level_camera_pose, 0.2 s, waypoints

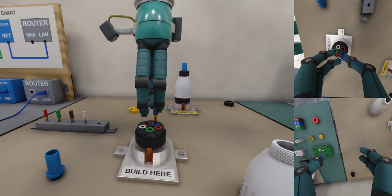R 341 -45 222, 1 100 -1, -97 1 23, 83, tips 0 -51 145, 12 49 147, -12 50 147. L 10 64 221, 0 100 -1, 10 1 99, 11, tips 0 9 144, 12 -27 146, -12 -11 145. Base. Head 6 14. Camera 1015, 0 25 97, 100 0 0
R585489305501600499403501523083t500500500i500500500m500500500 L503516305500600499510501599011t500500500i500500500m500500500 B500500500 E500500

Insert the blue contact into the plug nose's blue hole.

R585489305501600500403501523083 L502519305500600499510501600000t500496498m500504499 E503500
